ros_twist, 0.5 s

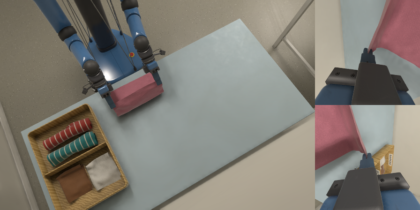R 686 -166 124, 75 0 -67, 67 1 75, 2. L 690 109 125, 74 0 -67, -67 0 -74, 2. Base. Camera 1169 -102 1318, -29 11 -95, 48 88 -4

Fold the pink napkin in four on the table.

right_twist: {linear: {x: -0.112, y: 0.000, z: -0.055}, angular: {x: 0.00, y: 0.05, z: 0.00}}
right_gripper: {position: 0.000}
left_twist: {linear: {x: -0.104, y: 0.000, z: -0.054}, angular: {x: 0.00, y: 0.05, z: 0.00}}
left_gripper: {position: 0.002}
cmd_vel: {linear: {x: 0.000, y: 0.000}, angular: {z: 0.000}}
